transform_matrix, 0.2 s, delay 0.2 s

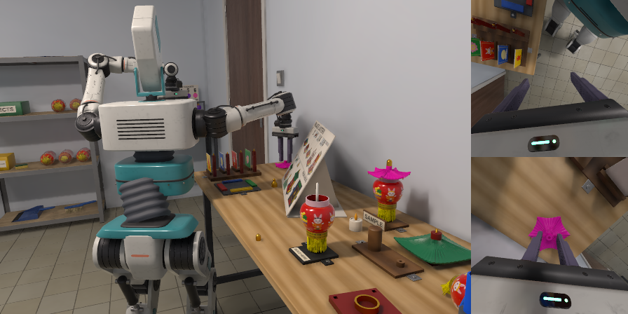R 524 -506 42, 0 0 -100, 59 81 0, 38. L 352 -1 243, 0 0 -100, -71 71 0, 110. Base. Camera -1206 -452 443, 97 11 -22, 10 -99 -4
right matrix: -0.805 0.593 0.003 0.524 0.593 0.805 0.003 -0.506 -0.001 0.004 -1.000 0.042; gripper: 0.038
left matrix: -0.708 -0.707 0.002 0.352 -0.707 0.708 0.003 -0.001 -0.004 0.001 -1.000 0.243; gripper: 0.110
base: 0.000 0.000 0.000

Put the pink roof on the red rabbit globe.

right matrix: -0.805 0.593 0.003 0.525 0.593 0.805 0.002 -0.506 -0.001 0.004 -1.000 0.040; gripper: 0.010
left matrix: -0.708 -0.707 0.002 0.352 -0.707 0.708 0.004 -0.001 -0.004 0.001 -1.000 0.244
